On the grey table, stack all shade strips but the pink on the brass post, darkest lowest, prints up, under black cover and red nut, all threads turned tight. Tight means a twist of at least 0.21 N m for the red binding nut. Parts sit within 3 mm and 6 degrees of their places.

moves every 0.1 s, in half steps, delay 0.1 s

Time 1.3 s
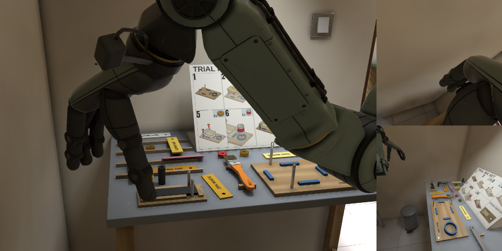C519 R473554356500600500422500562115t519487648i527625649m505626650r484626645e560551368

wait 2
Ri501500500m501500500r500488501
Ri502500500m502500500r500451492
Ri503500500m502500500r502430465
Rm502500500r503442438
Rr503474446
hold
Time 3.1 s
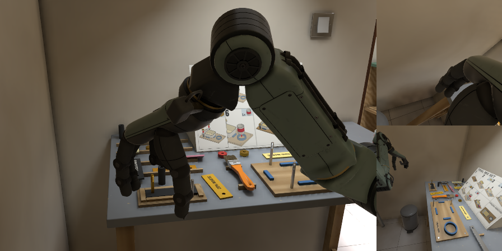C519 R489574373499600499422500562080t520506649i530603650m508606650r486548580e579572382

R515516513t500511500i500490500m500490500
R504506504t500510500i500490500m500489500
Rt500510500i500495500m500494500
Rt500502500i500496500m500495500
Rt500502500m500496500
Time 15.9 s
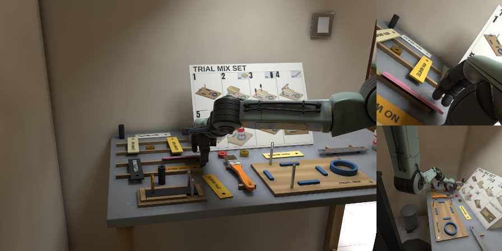C519 R509611497494596528483471594046t518522649i530588650m508588650r486548580e603549431

R518500505t501502500
R517500503t502503500
R517500503
R518500505
R517500503
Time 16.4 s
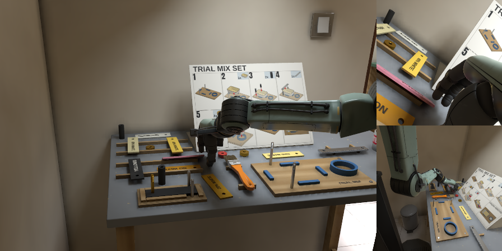C519 R515612499494596528482471594045t519524649i530588650m508588650r486548580e609549430

R515500505
R515500505
R513500502
R508500500
R504500501
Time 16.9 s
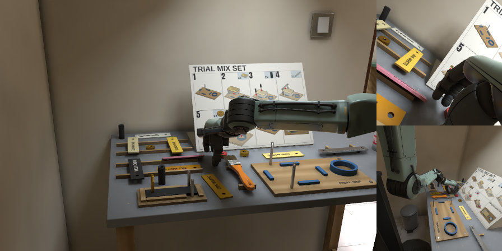C519 R518611499494596528482471594045t519524649i530588650m508588650r486548580e611549429

R501498501
R500494500
R500486500
R501470499
R503458497496500499500
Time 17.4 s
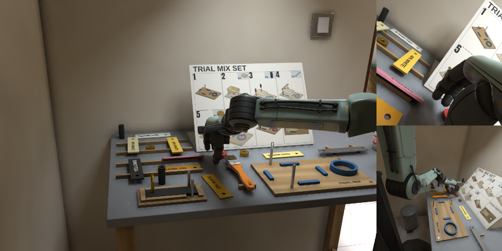C519 R519609499494596528482471594045t519524649i530588650m508588650r486548580e612549429

R507456493484500498500
R512462489476500498500
R514468483472500497500
R516474482469498497500
R512480486475498497500
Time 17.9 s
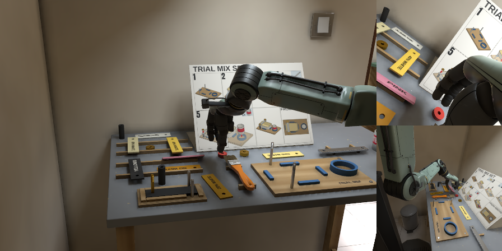C519 R521599495496599510482489598045t519524649i530588650m508588650r486548580e613549428

R506488492483500497500
R501494496490500498500
R501498499
hold
hold
R480508502510502502500
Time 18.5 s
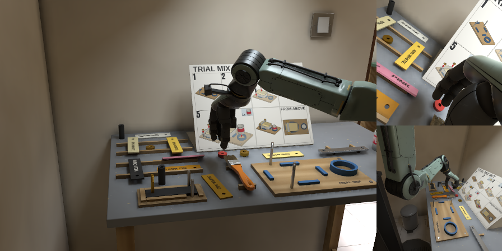C519 R523596493497600498481501598045t519524649i530588650m508588650r486548580e612549428

R455516505521502502500
R436524506528502501500
R428530506532502502500
R435536504528500503500
R452540502523500503500
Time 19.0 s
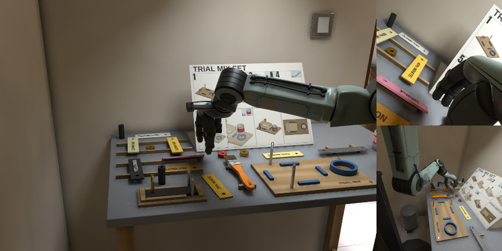C519 R510601495496598518483481597045t519524649i530588650m508588650r486548580e604549431

R473540501514500503500
R492538500
R500528500
R501516501500500500500
R501510501
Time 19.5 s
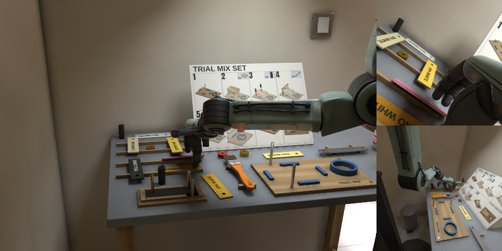C519 R503611496495595529483470594044t519525649i530588650m508588650r486548580e598549432

R501512501
R503512503t502499500
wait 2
Rt503498501
Rt503497501
R506506503
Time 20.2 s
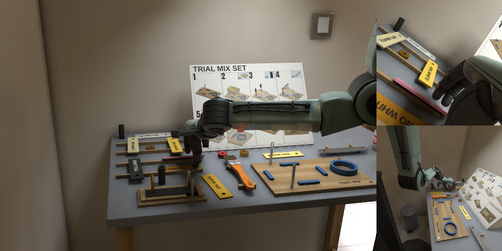C519 R503611496495596529483471594043t518526648i530588650m508588650r486548580e597549433

R508504503
R513504504t502497501
R515504505
R518506505t499497501
R517506503t498497500
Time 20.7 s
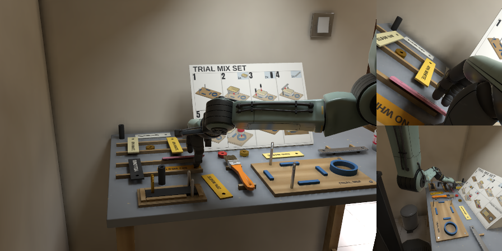C519 R506611497494596529483471594043t523526649i530588650m508588650r486548580e600549432

R511506503t497496500
Rt496496500
hold
Rt496496501
R506504500
R504496501
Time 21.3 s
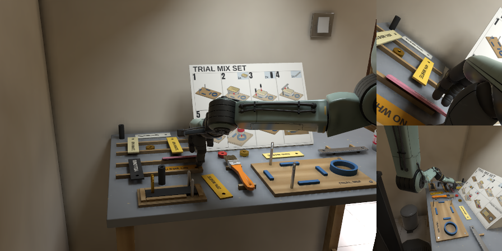C519 R506611497494596529483470594044t521525649i530588650m508588650r486548580e601549432

R497488500t496496500
R473484495t498498500
R446484493t501502499
R421490490
R407496487
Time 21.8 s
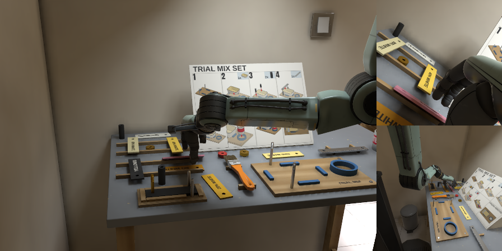C519 R496608495495595529483470594046t518523649i530588650m508588650r486548580e591548434

R403498485t501501500
R407498487
R427502490
R448508492
R475516497
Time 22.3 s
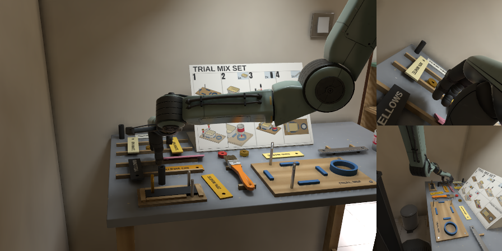C519 R474609492496595530483470594045t519524649i530588650m508588650r486548580e568541436

R493520498
R506516500
R510508502
R517502503
R523500503
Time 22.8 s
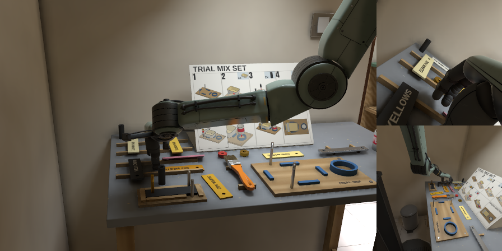C519 R475612493495595529483470594045t519524649i530588650m508588650r486548580e569541436

R525500506
R525500506
R524500505
R524500505
R524500505
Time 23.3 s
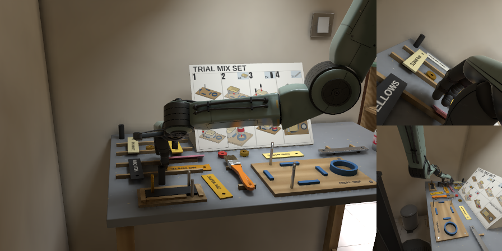C519 R481612494495596529483470594045t519524649i530588650m508588650r486548580e575544436

R524500505
R524500505
R524500505
R524500505
R520500503
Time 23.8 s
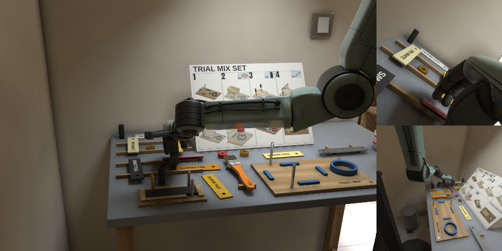C519 R488612495495595529483470594045t519524649i530588650m508588650r486548580e583546435

R513498502
R504492501
R504476501
R513462502
R535454502493500498500
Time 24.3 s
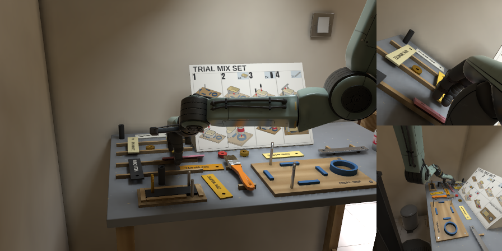C519 R491607496495596529483470594045t519524649i530588650m508588650r486548580e587547434

R558454500487500498500
R579466499480498500500
R592478497476498498500
R595482498475500497500
R588484496475500497500
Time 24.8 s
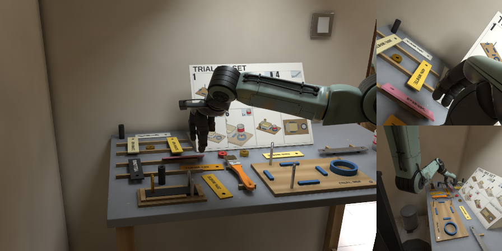C519 R513598494496599510482489598045t519524649i530588650m508588650r486548580e606549431

R568488496480500497500
R545492498486500497500
R523496500
hold
hold
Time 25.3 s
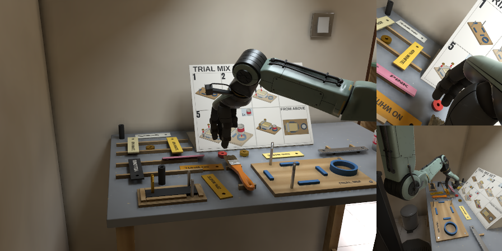C519 R524596493497600499481500598045t519524649i530588650m508588650r486548580e612549428

hold
R492518494500504500500
R483538488500508500500
R482552490500508500500
R485558493500506500500
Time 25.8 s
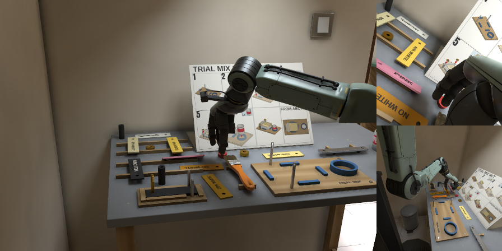C519 R521602492497600499485500599045t519524649i530588650m508588650r486548580e611549429

R490556496
R497544497
R501530499
R501520499
R500512500
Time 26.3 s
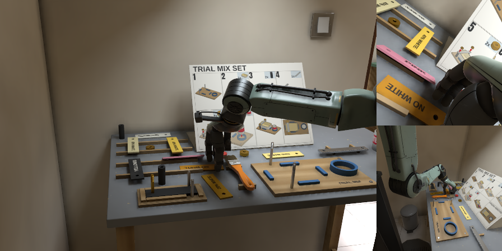C519 R520614491497600499487500599045t519524649i530588650m508588650r486548580e609549430

R499506501
R500504500
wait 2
R499502499
R499498499t501501500m501501501
Rm501501501
hold
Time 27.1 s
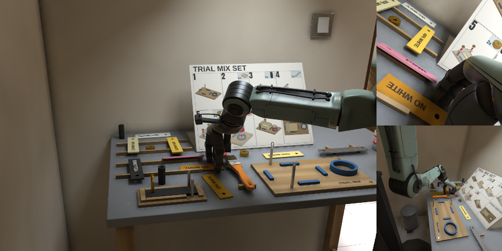C519 R519614491497600499487500599044t520525649i530588650m508588650r486548580e609549430

hold
Rt500503500i500498500m500496500
Rt500505500i500496500m500494499
hold
Rt500504500i500496500m500495500
Rt500504500i500496500m500496500
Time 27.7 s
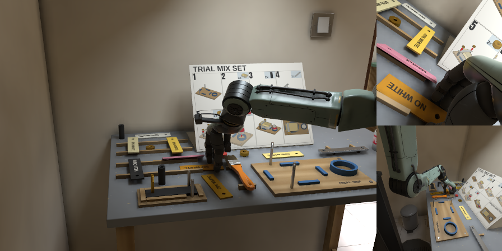C519 R519614491497600499487500599035t520529649i530584650m509582649r486548580e609549430

Ri500496500m500496500
Rt499504500i500496500m500495500
Rt499504500i500496500m499500500
Rt500499500i500496500
Ri500496500m500501500
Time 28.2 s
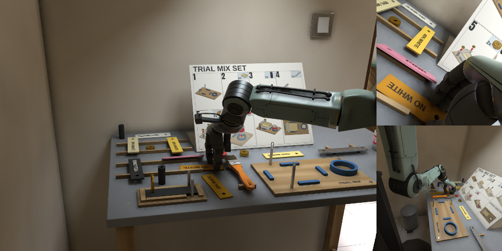C519 R519614491497600499487500599026t519533649i531577650m508579650r486548580e609549430

Ri500496500
Ri500495500
Ri500494500
Ri500494500
Ri500493499
Ri500492499
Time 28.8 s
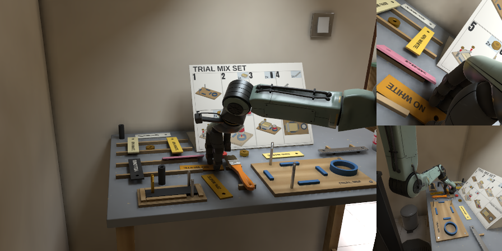C519 R519614491497600500487500599025t520531649i531572651m508579650r486548580e609549430

Rt500503500i499496499m500498500
Rt500507499i499495498m500496499r500500498
R500504497499500499500t501511497i498493497m500495498r500500496
Rt501510497m500496498
R501502496r500500496
R501496496r500500497
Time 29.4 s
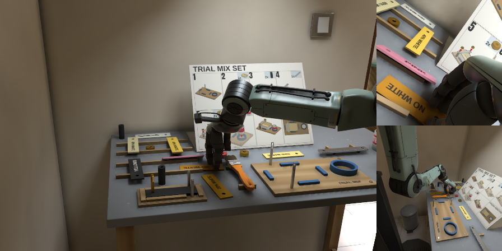C519 R519614491497600500487500599018t520536648i531571651m508575649r487548576e609549430

R501484499r500500497
R501468499r500501497
R500452497t500507499i499491498m499497500r500501497
R500436500t500503500r500501497
R497430500500496500500t499492503i501504502m500502502r500499508
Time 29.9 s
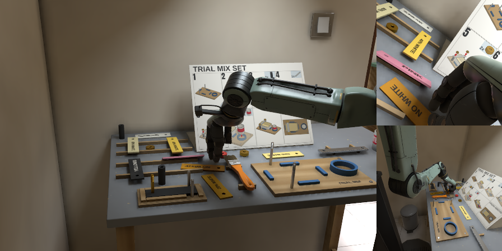C519 R519605490497600499487500599005t521544646i530563648m508573648r486549571e609549429

R493434498499488499500t499495502i501501501m501500501
R487450493499476499500t499499502i501498501m501497501
R486474491500476500500t500504500m500495500
R493494496500488500500t500505500m500495500
Rt500505500m500495500
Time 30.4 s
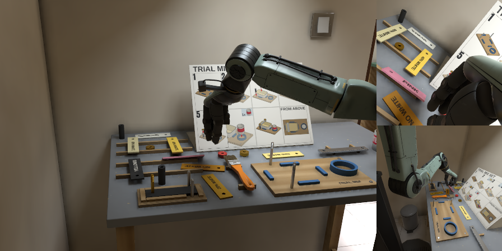C519 R517593489498600499474501596006t520541649i531563650m509571650r487548579e609549429

R500500500m500495500
Rt500504500m500495500
Rt500499500i500505500m500501500
R504500499500510500500t500495500i500509500m500506500
R510502499500522500500t500491500i500511500m500510500
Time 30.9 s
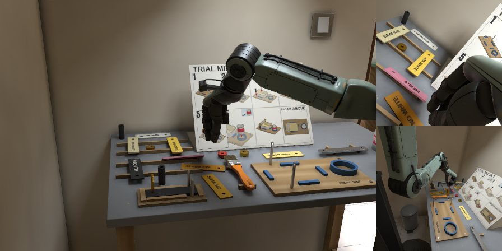C519 R517593489498600499472501596000t520547649i531563650m508564650r487548579e609549429

R513502499500532500500t500490500i500512500m500511500
R516500499500540500500t500489500i500511500m500511500
R514500497500540500500t500489500i500511500m500511500
R514502497500534500500
R511502497499526499500
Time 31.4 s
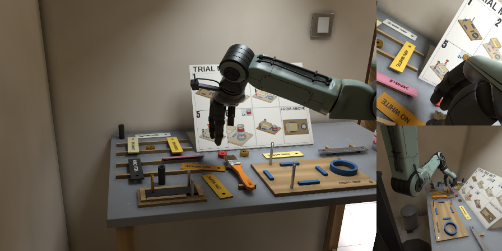C519 R521593489496600500506500600033t520530649i531582650m509582650r487548579e606549431

R507500499499516499500
R503500500500508500500
R500500500
hold
hold
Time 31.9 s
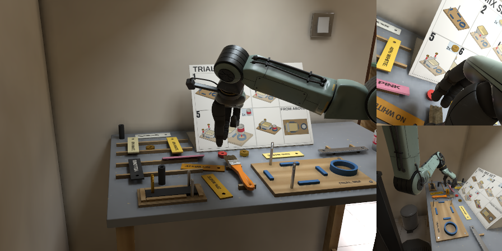C519 R522593488496600500517501599038t520528649i531584650m509585650r487548579e604549431

R490520501
R482540504
R480552502500498497500
R483558503
R490558501
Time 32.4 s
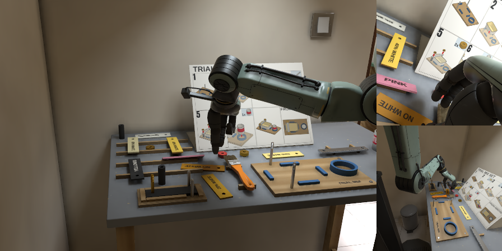C519 R519602489498600500516501599038t520528649i531584650m509585650r487548579e601549432

R497554500
R501540499
R503526500
R501516501
R500508500
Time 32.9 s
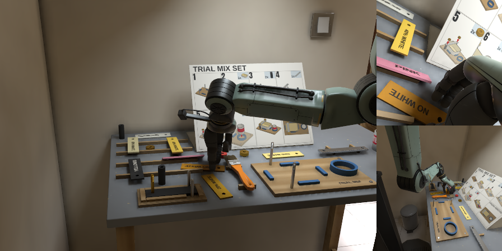C519 R518614489498600500516501599038t520528649i531584650m509585650r487548579e600549432

hold
R500500500
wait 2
Rt500504500i500497500m500497500
Rt500506500i500496500m500495500
Ri500496500m500495500
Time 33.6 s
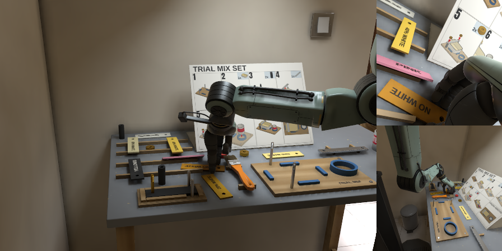C519 R518614489498600500516501599034t520530649i531583650m508583650r487548579e600549432

Rt500504500i500496500m500495500
Rt500499500i500496500m499500500
Ri500495500m500501500
Ri500495500
Rt500502500i499500500m500499500
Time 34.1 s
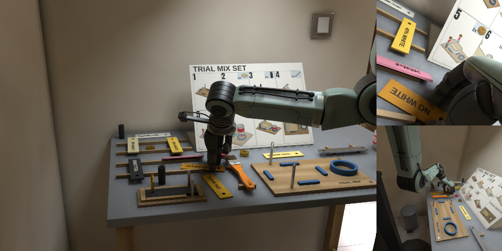C519 R518614489498600500516501599027t520532649i531576650m508580650r487548579e600549432

Rt500507499i499499499m500496499r500500499
Rt500508499i499498499m500495499r500500497
R500498500r500500496
R500496500
R500492500t500504499i500498500m500497499r500501497
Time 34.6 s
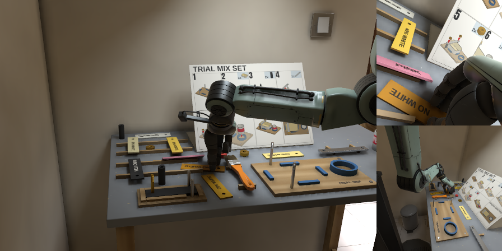C519 R518614489498600500516501599018t520538648i530574649m508577649r487548576e600549432

R500486500t501505499i500498500r500501497
R500482500t501506499i500498500r500501497
R500480500t501507498i500498499m499496498r500501497
R500482500m499495498r500501497
R500486500t500507498r500501497
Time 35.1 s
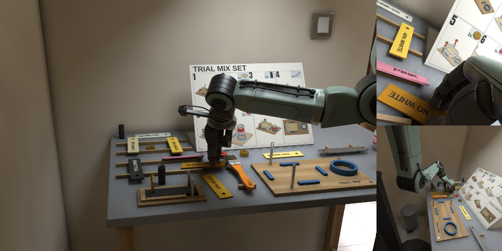C519 R518609489498600500516501599016t520540648i530570648m508577650r486550571e601549432

R500492500r500501497
Rr500501498
hold
hold
R500506506
R498512510
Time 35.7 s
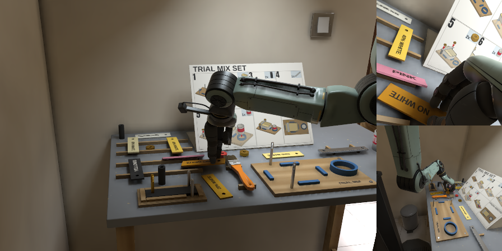C519 R518608489498600500516501599015t520540648i530570648m508577650r486551568e600549432

R500514508
R499514504
R499516501
R500514500
R500510500
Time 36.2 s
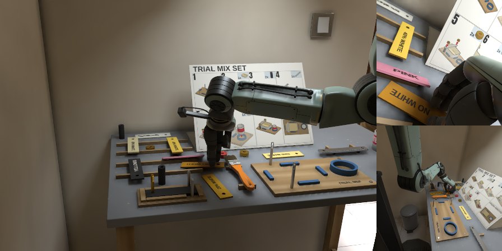C519 R518612491498600500516501599015t520540648i530570648m508577650r486551568e600549433

R500508500
hold
R500502500
hold
hold
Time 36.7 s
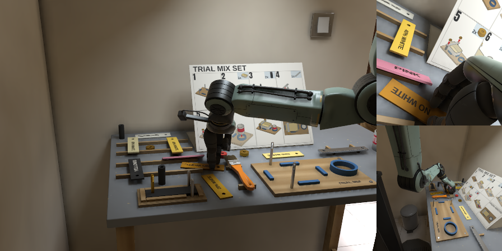C519 R518614491498600500516500599016t520539648i530570648m508577649r486551568e600549433

Rt501505498i500501500m500496498
Rt500498499i501506501m500500499r500498505
Rt500491501i501512502m500505500r500499506
Rt500489501i501514502m500507500r500497509
Ri501513502m500506501r500499508
Ri500505501
Ri500501500
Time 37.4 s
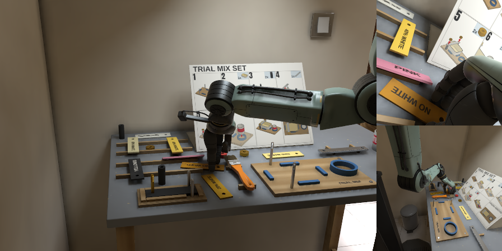C519 R518614491498600500516501599037t520529648i531586650m508584650r486548579e600549433

hold
Ri500499499
Ri500499500
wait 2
Rt500502500i500498500m500497500
Rt500504500i500495500m500495500
Ri500495500m500495500
Rt500503500i500495500m500495500
Rt500503500i500495500m500495500
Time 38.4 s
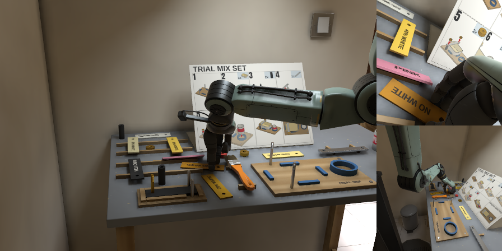C519 R518614491498600500516501599029t520532648i531579650m508579650r486549580e600549433

Rt500503500i500495500m500495500
Rt500503500i500495500m501500500
Rt500504500i500495500m500501500
Ri500494500
Rt500504500i500494500
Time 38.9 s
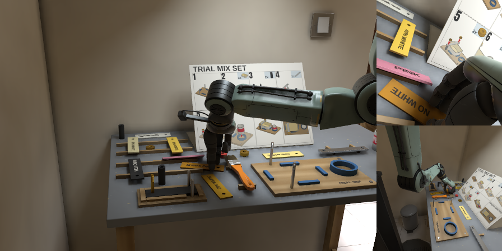C519 R518614491498600500516500599019t520536648i531572650m508577650r486549580e600549433

Rt500499500i500493500
Rt500502500i499498499m500499500
Rt500507498i499497498m500497499r500500498
Rt501512497i499496497m500495498r500500496
Rt501512497i499494498m500495498
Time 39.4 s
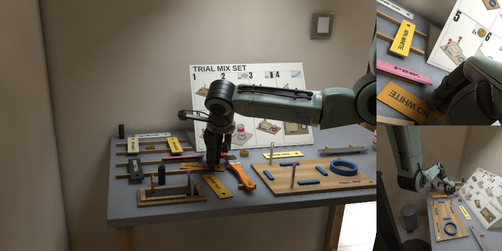C519 R518614491498600500516500599017t519536649i531569650m508575649r486549579e600549433

Rr500500496
Rr500500497
Rr500500497
Rr500501497
hold
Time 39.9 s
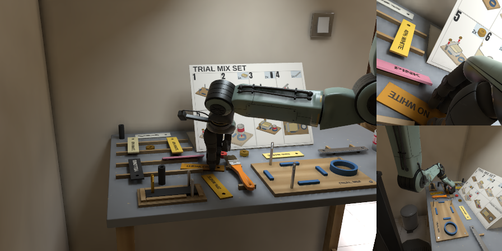C519 R518614491498600500516500599016t519536649i531569650m508574649r487549573e600549433

Rr500501497
R500498500
R500494500r500501497
R500482500
R500468500
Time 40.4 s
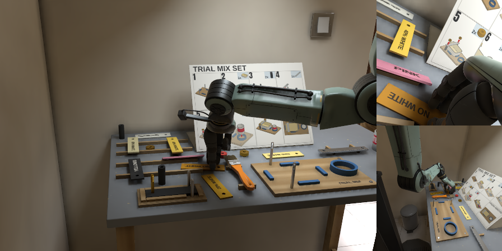C519 R518613491498600500516501599016t518537649i531568650m508575649r486551569e600549433

R500450500
R500434500
R499430499500496500500
R493436496500486500500
R486452491500474500500
